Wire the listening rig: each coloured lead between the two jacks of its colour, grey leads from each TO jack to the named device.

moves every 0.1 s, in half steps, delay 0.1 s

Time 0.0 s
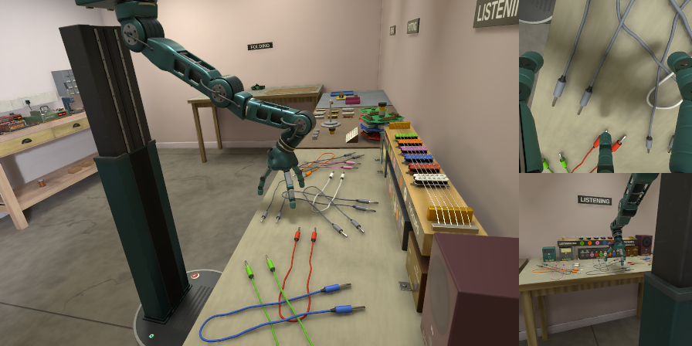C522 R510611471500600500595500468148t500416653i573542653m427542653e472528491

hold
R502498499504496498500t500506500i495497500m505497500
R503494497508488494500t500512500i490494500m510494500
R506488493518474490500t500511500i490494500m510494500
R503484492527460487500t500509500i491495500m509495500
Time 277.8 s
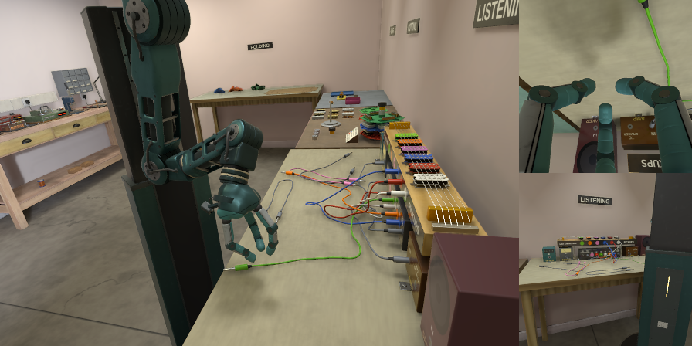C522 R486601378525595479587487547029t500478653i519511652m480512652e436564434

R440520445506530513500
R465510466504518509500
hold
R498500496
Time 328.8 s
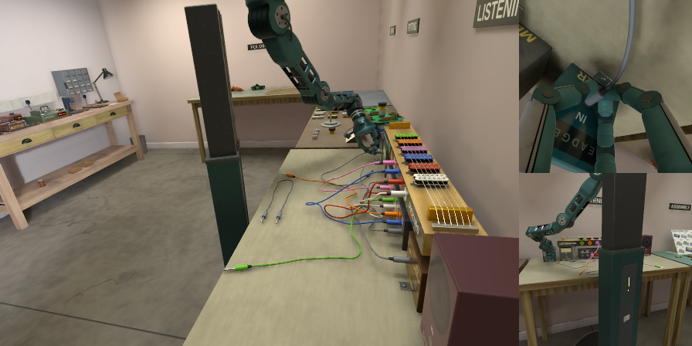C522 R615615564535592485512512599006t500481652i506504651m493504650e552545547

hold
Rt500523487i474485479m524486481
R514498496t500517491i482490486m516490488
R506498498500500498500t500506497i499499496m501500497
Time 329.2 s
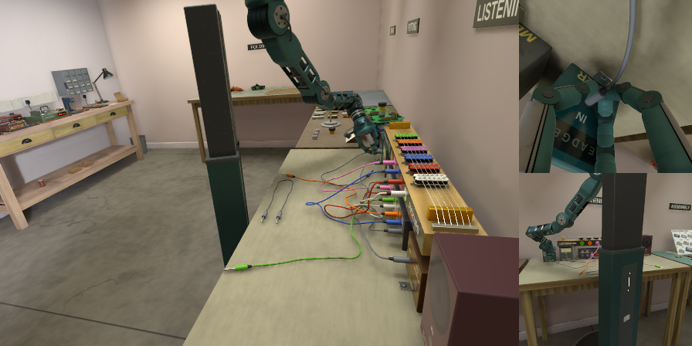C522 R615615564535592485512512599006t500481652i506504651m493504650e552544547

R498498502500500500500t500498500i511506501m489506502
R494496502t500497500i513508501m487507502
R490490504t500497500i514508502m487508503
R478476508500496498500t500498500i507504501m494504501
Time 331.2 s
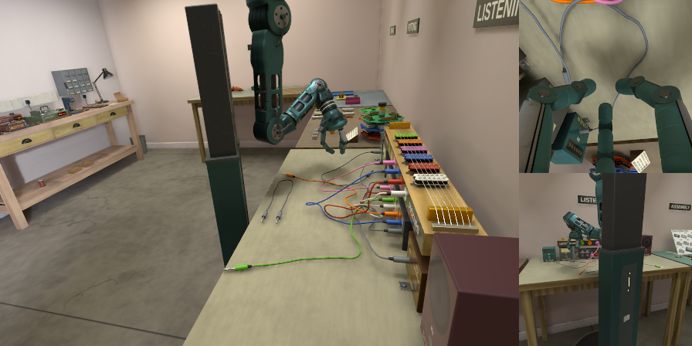C522 R566597525516598506462501592028t500478652i520511652m480511653e500564501

hold
hold
hold
R508508494498494502500
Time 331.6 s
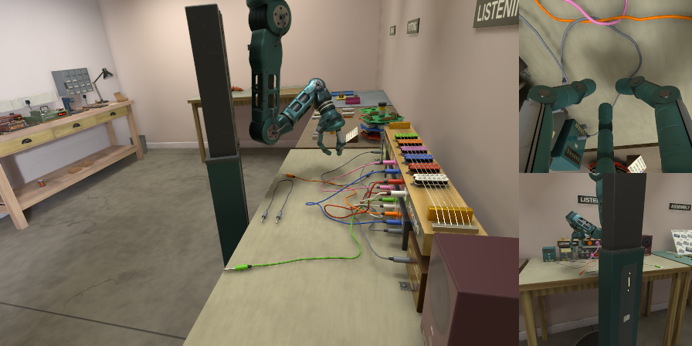C522 R564597523514599505461501592028t500478652i520511652m480511653e499564500

R514516484496486504500
R524528472492478504500
R532538466490470504500
R536548462490466506500
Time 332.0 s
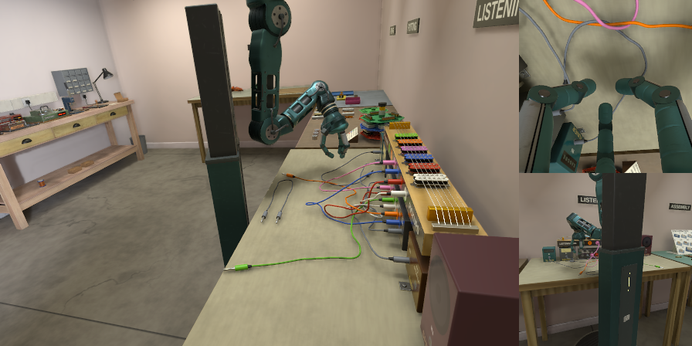C522 R567600520512599503453503588028t500478652i520511652m480511653e498564501

R536554462490466506500
R526570472492474504500
R516582484496484502500
R514566490
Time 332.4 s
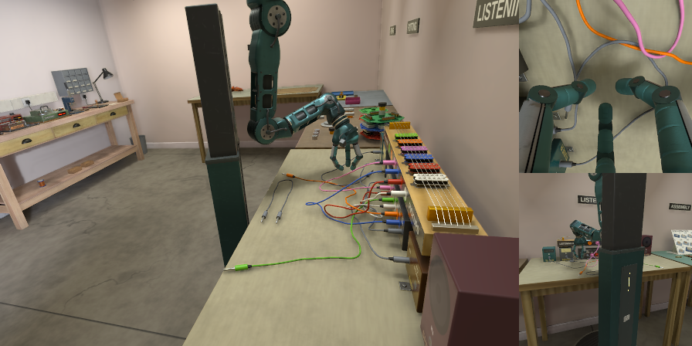C522 R574614513507600499434505575028t500478652i520511652m480511653e497564503

R520538490
R530514488
R534506486
R530506488
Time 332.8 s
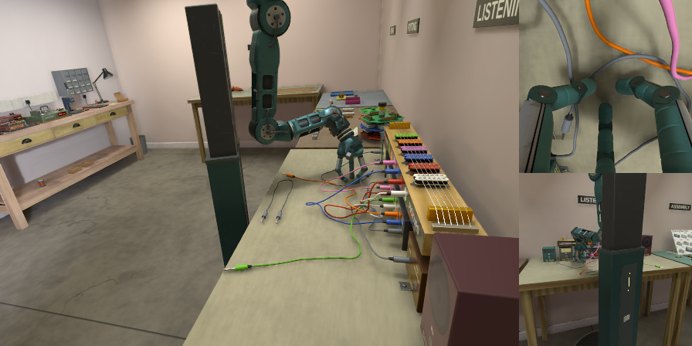C522 R578621510507600499433505574028t500478652i520511652m480511653e500565506

R520510492
R510508496
hold
Ri500500501
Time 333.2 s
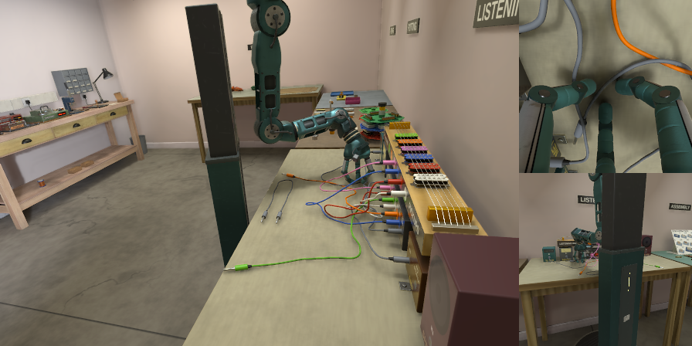C522 R582622509507600499433505574028t500478652i519511652m480511653e502565507

hold
Rt500502500i499500501m503499500
R500504500t500505500i497498501m504497500
R500506500
R500508500t500504500i496498500m505497500
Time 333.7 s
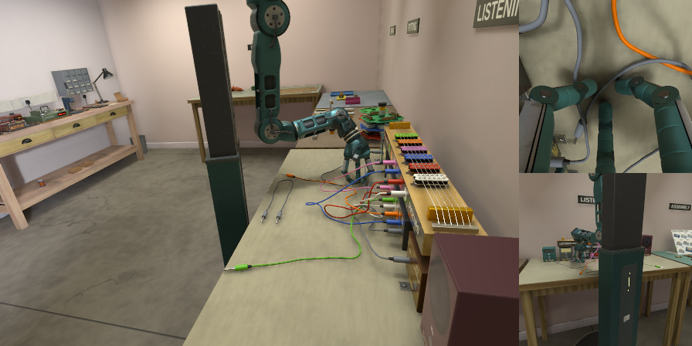C522 R582622509507600499433506574023t500482652i518510652m483510653e502565507

Rt500504500i496498500m505497500
R502510502t500504501m505497500
Rt500504500i497498501m505497500
Rt500505500i497499501m504498500
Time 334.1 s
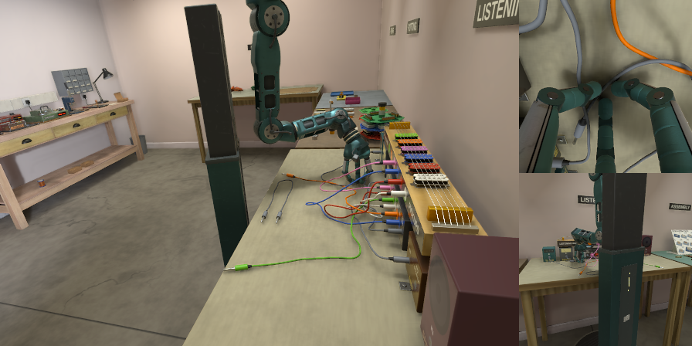C522 R582622509507600499433506574012t500486653i513508651m488507652e502565507

Rt500506500m504498500
Rt500505500i497498501m504498500
Rt500506500m504498500
Rt500507499i496498500m505497500
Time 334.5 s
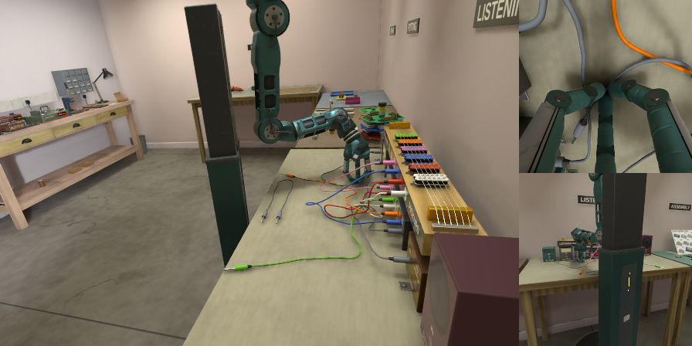C522 R582622509507600499433506574006t500490654i511506652m491505653e502565507

Rt500508499i495497500
Rt500503498m506496499
R500510500i494496499m502499498
R498494502498500500500i493496499
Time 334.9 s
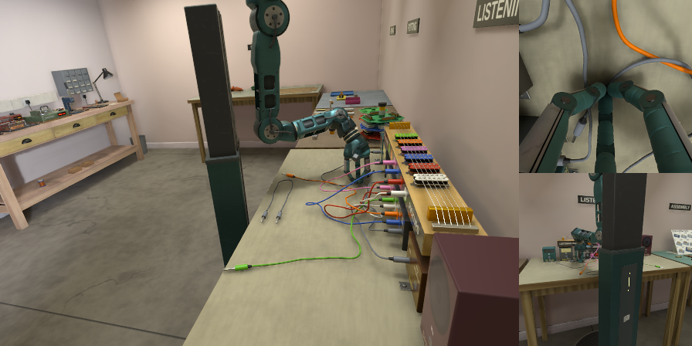C522 R582622509508600499433506574003t500491655i510506654m492505654e502565507

R492472502498502498500i493496499
R480448512498502496500i493496499
R464444520498500496500t500506497i493496495m507496496
R450474528500500500500t500514493i483490488m516491490
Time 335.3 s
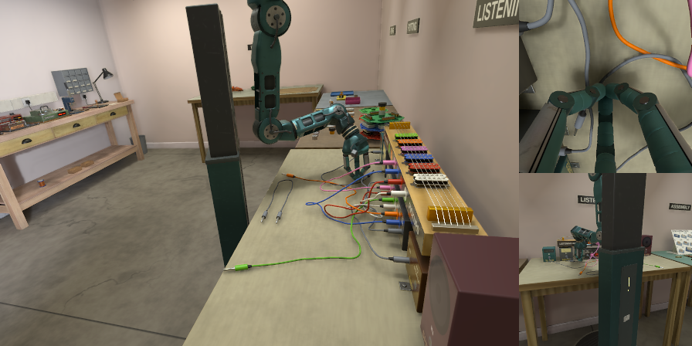C522 R580615510509600497433508574000t500492654i506504655m492505653e499565505

R444512534500500506500t500521488i476486480m524486483
R442534538498500508500t500522487i474485479m525486482
R440536540498500508500t500521487m524486482
R436526540
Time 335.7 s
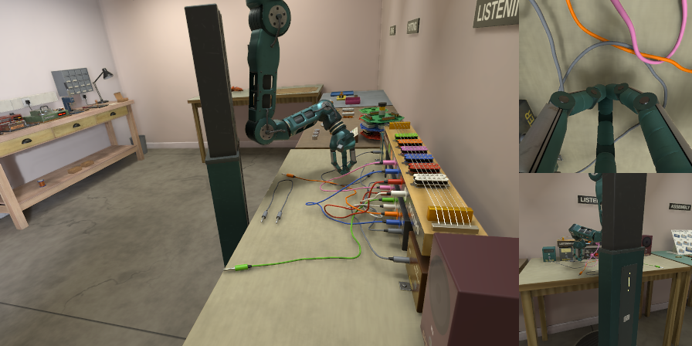C522 R568617518506600496433507574000t500494653i506503653m494503652e495564499

R434516540502500502500t500515491i481489486m517490488
R442514534504498498500t500508496i490494493m509495495
R456516524504498496500t500503498i495497497m503498498
R476512514
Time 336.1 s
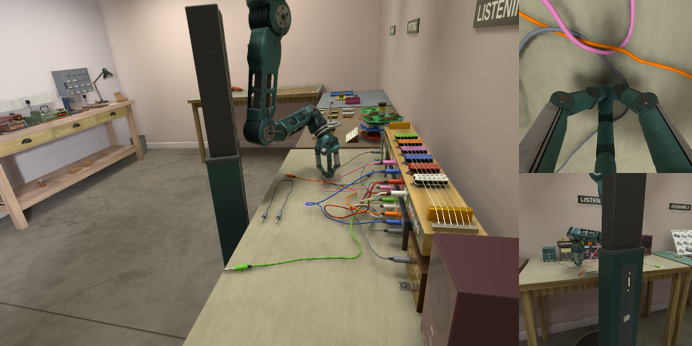C522 R556621525507600497433507574000t500493653i506504654m494504652e495562491

Ri495497496
R500502502502500502500t500507496i491495494m508495495
Rt500515491i482490487m517490488
Rt500521487i474485480m524486482
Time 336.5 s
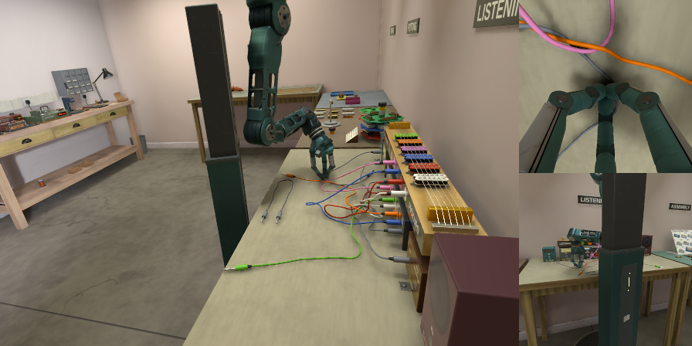C522 R554622526507600498432506573000t500493653i506504653m493504652e495562490

Rt500520488i475486481
Rt500512492i484491487m515491489
R500498500t500496498i500500496m499500497
Rt500486500i512507500m488507501
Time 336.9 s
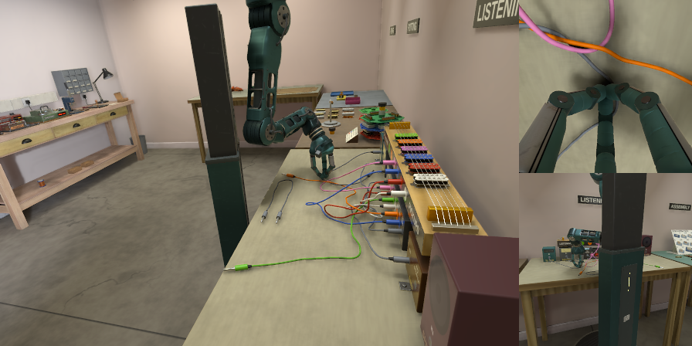C522 R554622526507600498432506573000t500493652i506503652m494503651e495562490

R500500500t500485501i513508501m487508502
hold
Ri508505502
Ri507504502m498501500
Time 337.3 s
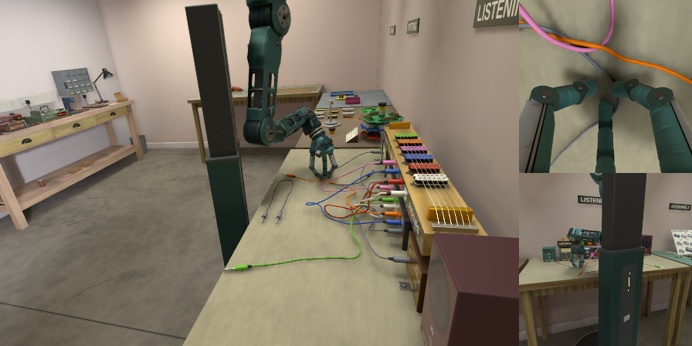C522 R554622526507600498432506573024t500478652i515509651m482510653e495562490

Ri507504502
Ri507504502
R498498500i507504502
R498494500i507504503
R500486500500502500500
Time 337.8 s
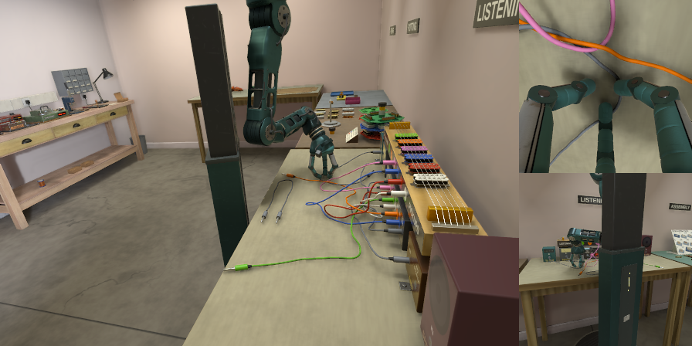C522 R554621526507600498433506574028t500478652i520511652m481511653e495562490

R510460502504510498500
R526434508508522494500i499499500
R552432518516544492500i496498499
R574444524520560490500
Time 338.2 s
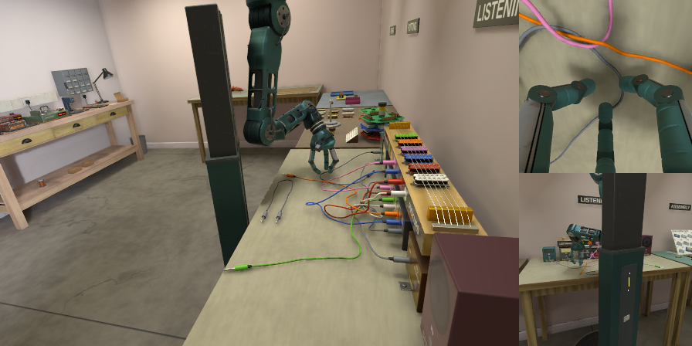C522 R557612527510600501441505581031t500478652i523513654m481511653e497563495

R570462520520556492500
R550474514514538494500
R524488506508520498500
hold
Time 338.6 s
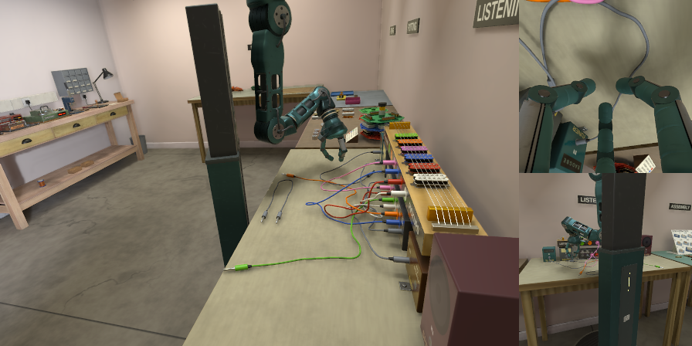C522 R570604531517598509472496596029t500478652i520512653m481511653e505565504

hold
R500500500
R502500500498498500500
R504502490496492500500
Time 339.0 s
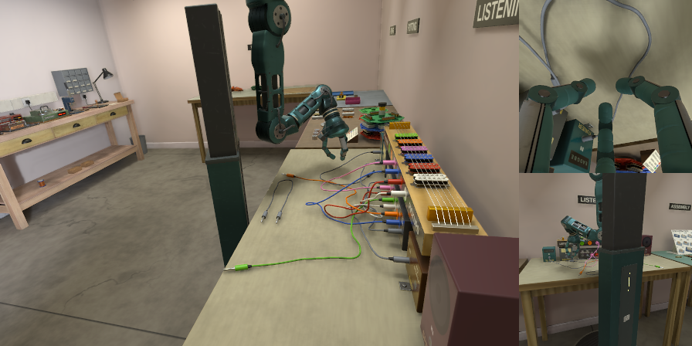C522 R570604531517598510473495596029t500478652i520512653m481511653e505565504

R506506478494486502500
R508508460490476504500
R510510448486468504500
R512512442484464504500
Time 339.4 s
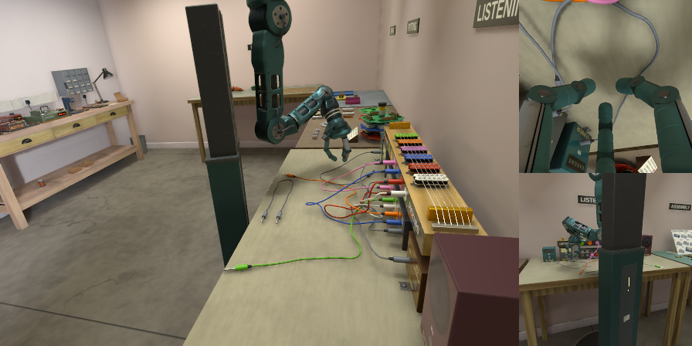C522 R571606525513599506461499592029t500478652i520512653m481511653e502565503

R512518444486464506500
R512538450488468506500
R510556458490474504500
R508562472492484502500
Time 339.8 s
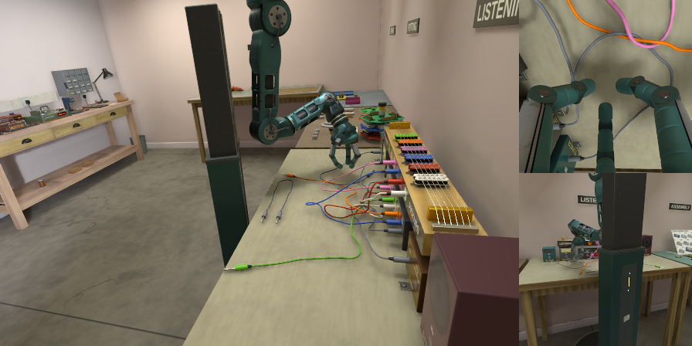C522 R574611514508600500440505580029t500478652i520512653m481511653e497564503

R510556486
R522534490
R532514486
R532508488
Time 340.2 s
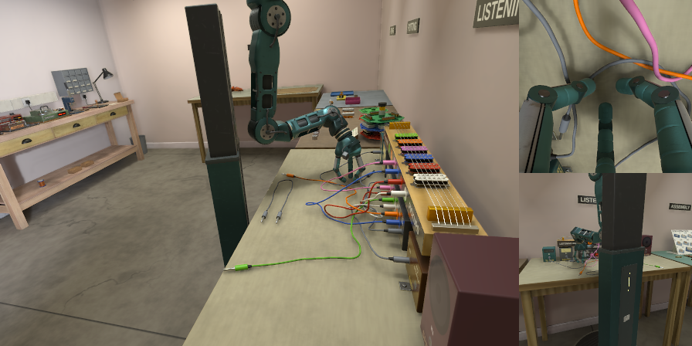C522 R577621511508600498436507577029t500478652i520512653m481511653e499565505

R522512492
R512508496
hold
hold
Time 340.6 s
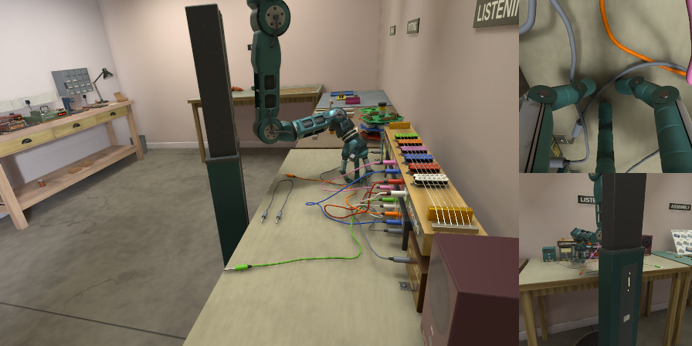C522 R581622509508600498436506577028t500478652i519511652m481511653e502565506

R500506498t500503500i498499500m503499500
Rt500505500i496498500m504497500
R500508500t500505500
Rt500505500i497498501m505497500
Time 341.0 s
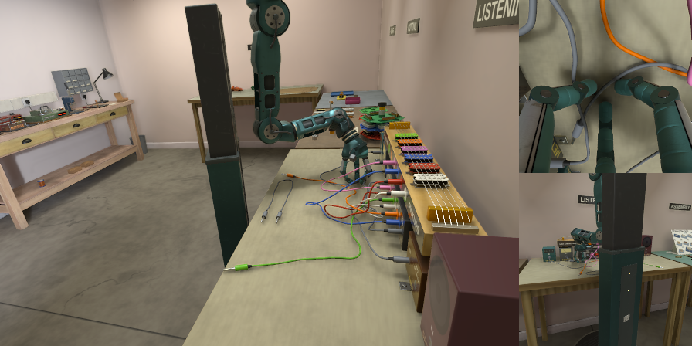C522 R581622509508600498436507577022t500481652i517510652m483510653e502565506

R502508500t500505500i497498501m504497500
Rt500505500m504497500
Rt500505500i497498501m505497500
R500508500t500505500i497498501
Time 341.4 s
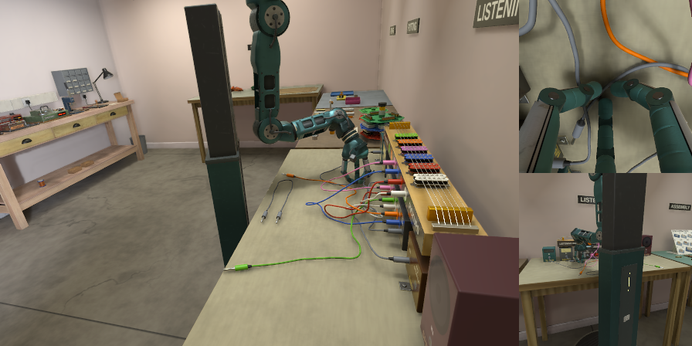C522 R581622509508600498436507577012t500487653i513508652m488507652e502565506

Rt500505500m504497500
R500510500t500506500i496498501m505497500
R500510500t500507499i496498500
Rt500508499i495497500m506497499
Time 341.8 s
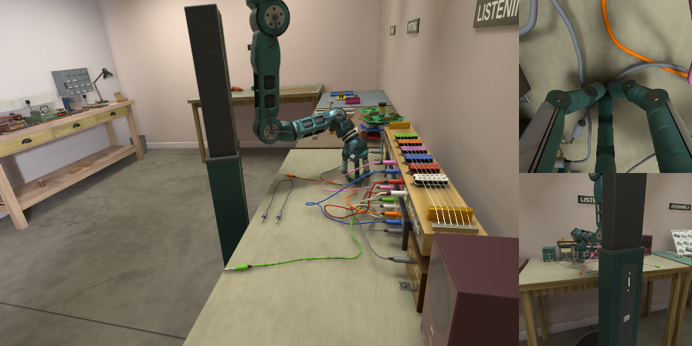C522 R581622509508600498436507577006t500491654i511507653m490506654e502565506

Rt500503498i494497499m507496498
R500512500500500502500t500504498i498499499m503498498
R498510500502500508500t500513493i489493493m513492492
R494506502502500514500t500520489i480489487m521488485
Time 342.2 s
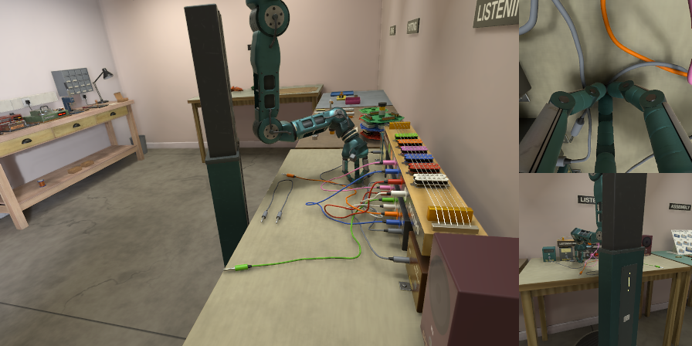C522 R581622509508600499436506577004t500491654i510506653m491505654e502565506

R482504510502500512500t500525485i474485481m528484479
R466504520500500508500
R456504526t500523486i477487483
R454504528m526485480
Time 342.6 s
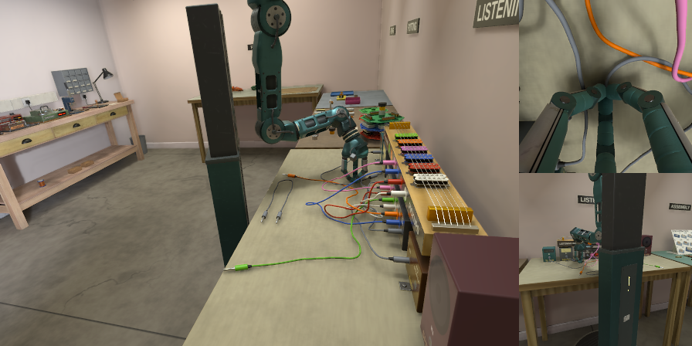C522 R577622512501600499436501577000t500494653i507504652m493504653e501565506

R454504530
R456504530
R456504530
R456504528
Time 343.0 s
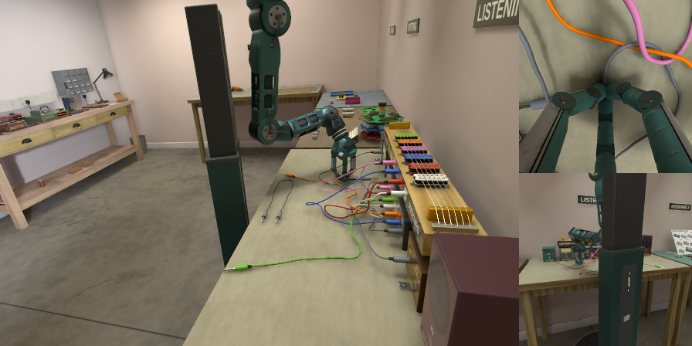C522 R569622518501600499436502577000t500494653i507504651m493504653e497564502

R454504528
R454504528
R458504528
R464504522
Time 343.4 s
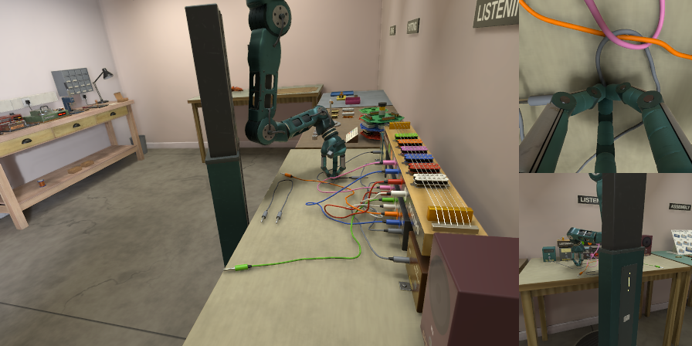C522 R560622523501600499436502577000t500494653i506504651m493504653e496563497

R478504514
hold
hold
R496504502
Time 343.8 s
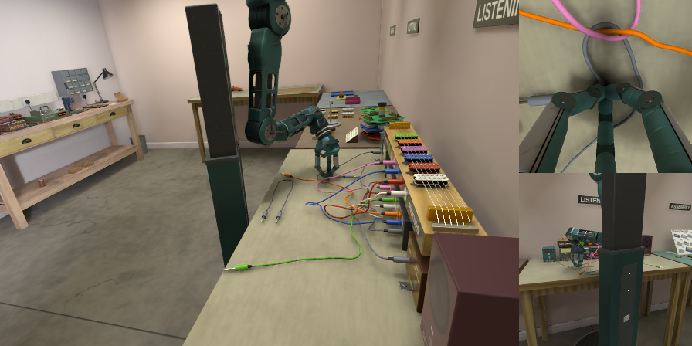C522 R557622526501600499436502577000t500494653i506504651m493504653e496563495

R494504502
R478504500
R464504498
R468502498
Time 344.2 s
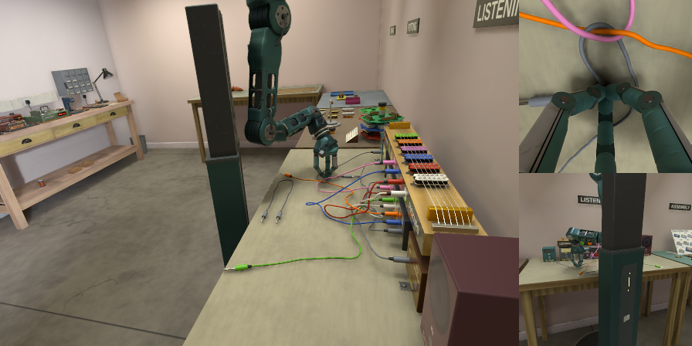C522 R554622526501600499436501577000t500494653i506504651m493504653e495563493

hold
hold
hold
hold
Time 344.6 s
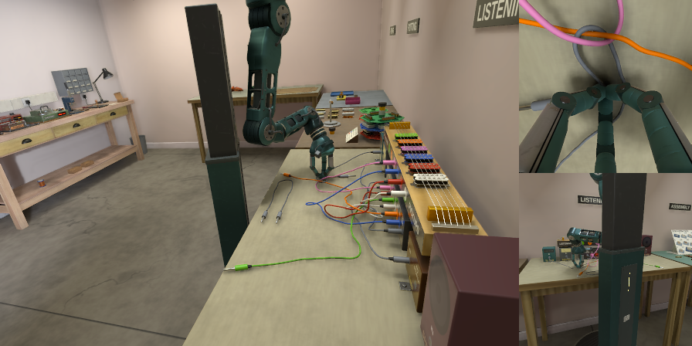C522 R552622526501600499436501577000t500494653i506504651m493504653e495562492

Ri479488484m525485481
Rt500514491i487492490m517490487
R498500498t500497497i501501498m501499496
R500496498t500486499i512507501m489506499
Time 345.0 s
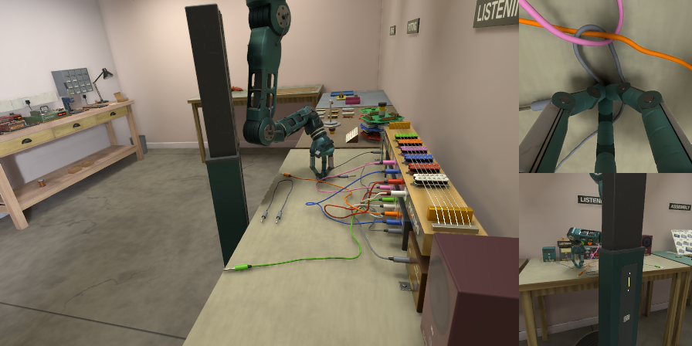C522 R552622526501600499436501577000t500493653i507504651m492504652e495562492

R500484500t500483500i514508502m487507500
R502468502502504498500t500485501i513507503
R516448504508520492500t500495500i505503501m494503501
R534436508514542486500
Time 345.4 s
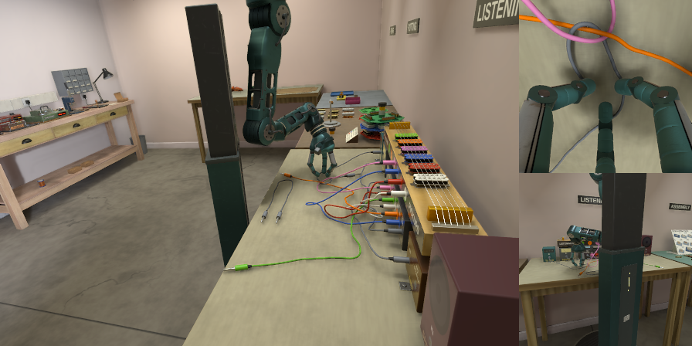C522 R553616526503600502440500580030t500476653i520512653m481511652e494562492

R552438512522558480500
R558450516528564480500t500501500
R550466512524554484500
R534478508518538490500
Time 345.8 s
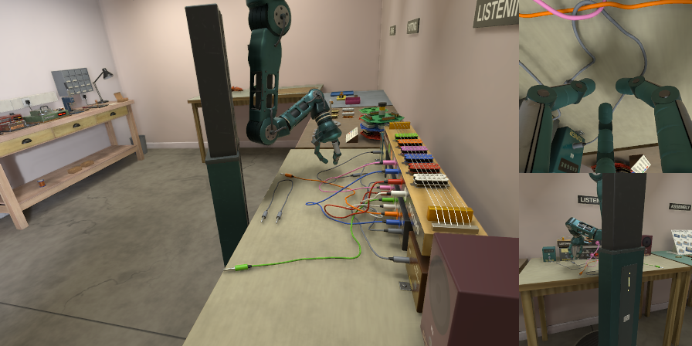C522 R564605529519597514476491597029t500478652i520511653m481511652e498564499

R518488504510520494500
hold
hold
hold
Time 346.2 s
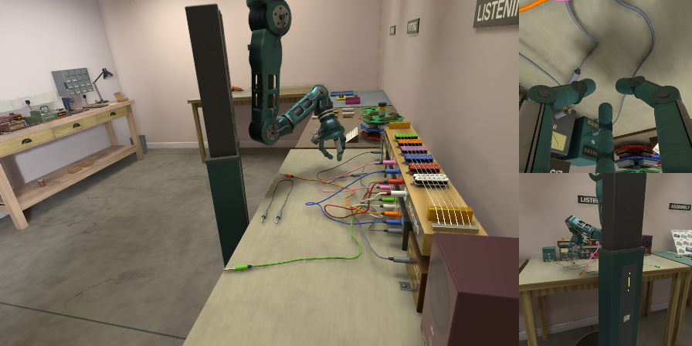C522 R567604529523596516485487598029t500478652i520511653m481511652e499564500

R514508498494496506500
R532516494486494510500
R554526488478490516500
R564538486472488518500
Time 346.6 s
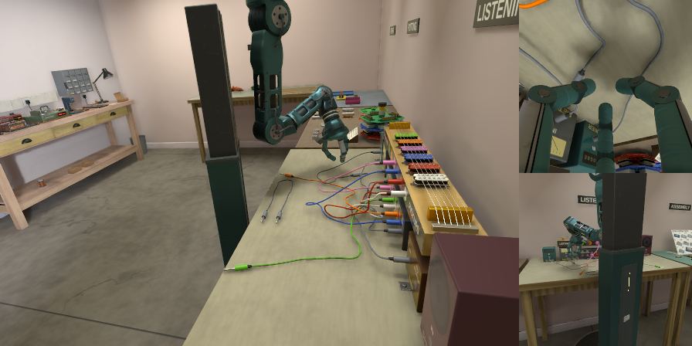C522 R572607528516598509481494598029t500478652i520511653m481511652e506565506

R562558486474488518500
R550572490480490514500
R526564494488494508500
R508546498
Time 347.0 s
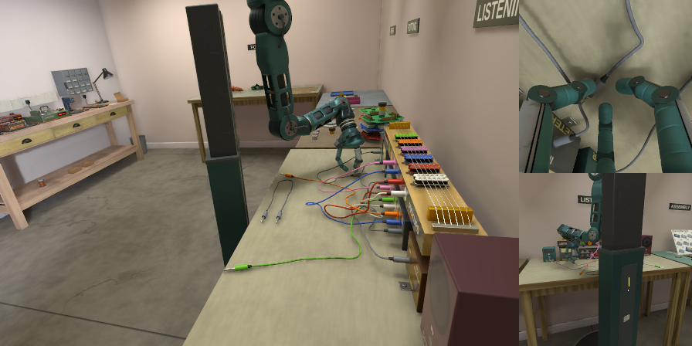C522 R582620525505600495474506596029t500478652i520511653m481511652e517565512

R498524500
hold
hold
hold
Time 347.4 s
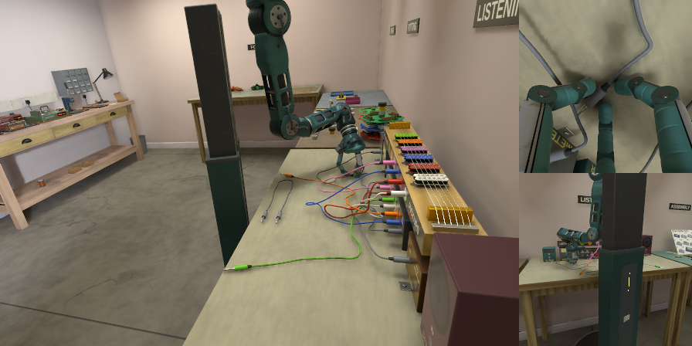C522 R582622525505600495474506596028t500478652i518511652m481511652e517565512

R502502498t500502500i499500501m502499500
Rt500505500i497498501m504498500
hold
R500506500t500505500i497498500m504498500
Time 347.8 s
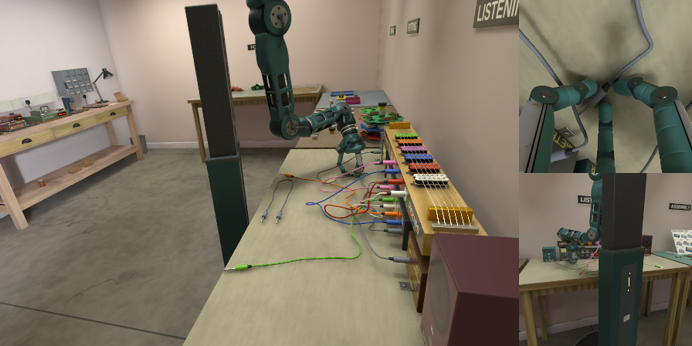C522 R582622525505600495474506596021t500482652i516509652m483510652e517565512

R500508500t500505500i496498500m504498500
R502508500t500499500m504498500
R502510500t500499500i500500501m501500500
Rt500509496i493496496m509495495
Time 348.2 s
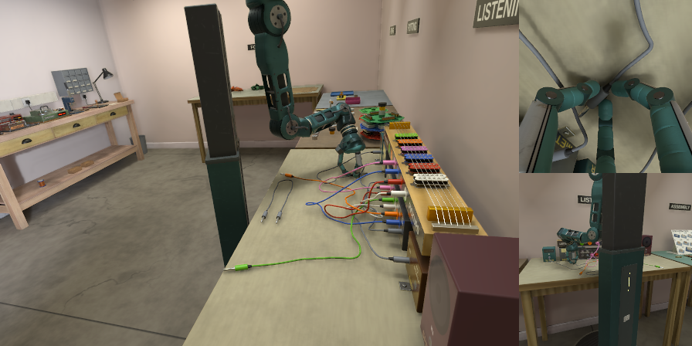C522 R582622525506600495474506596017t500482653i514508652m486508652e517565513

Rt500517493i485491491m517490490
Rt500522489i479488486m523487485
hold
Ri484490489
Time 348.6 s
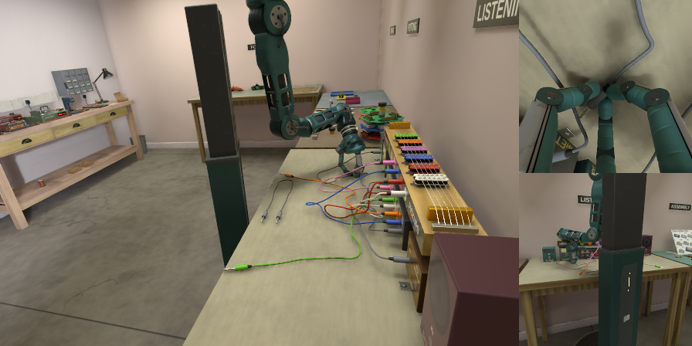C522 R582623525506600495474507596009t500484652i508505648m489506650e517565513

hold
R498506500
R492498498
R482490498
R464484496500500502500
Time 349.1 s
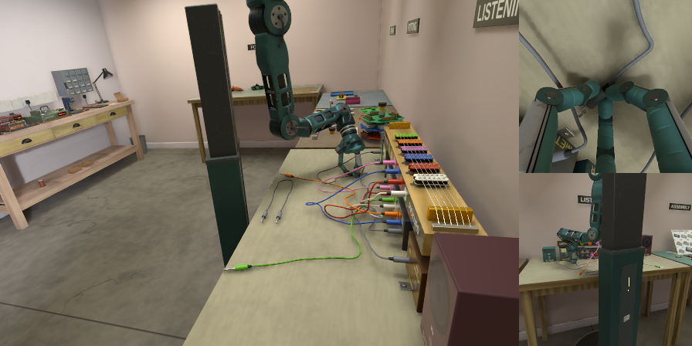C522 R581622525506600495474507596007t500483653i507504648m491505650e516565512

R450480494500500502500
R452460492504500500500
R466436488506502498500
R486424466508512494500
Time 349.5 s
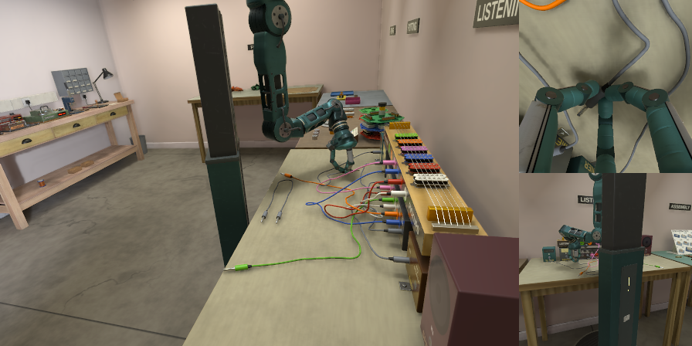C522 R572614523506600497475505597007t500483653i507504648m492505650e509565508

R502426440508522490500
R510428424508526484500
R514434424506526482500
R522468436504528488500
